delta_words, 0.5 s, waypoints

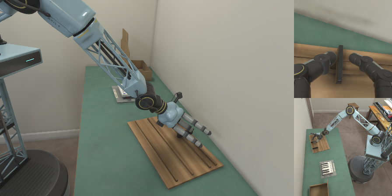R 228 480 655, 74 63 24, 43 -17 -89, 22, tips 0 -24 176, 30 125 157, 0 22 178, -30 125 157. Base. Camera 555, 5 47 88, 100 -10 0

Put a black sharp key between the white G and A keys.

R down 22t500500500i500499500m500499500r500501500 B500500500
